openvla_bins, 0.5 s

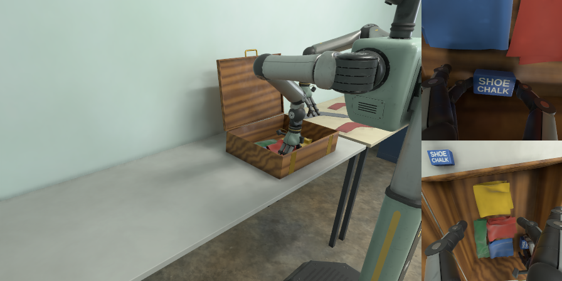R 503 -164 1585, -2 91 40, 60 33 -73, 92, tips 0 -55 145, 23 101 130, 0 54 146, -23 103 129. L 398 90 1404, -1 92 40, 78 -25 58, 65, tips 0 46 145, 23 -78 145, 0 -37 147, -23 -78 145. Base. Camera 684, 2 -91 -41

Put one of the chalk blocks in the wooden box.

128 128 128 128 128 128 187 128 128 128 128 128 128 128 128 128 128 128 128 128 133 130 128 128 128 101 128 128 128 128 128 128 128 128 128 128 128 128 128 128 128
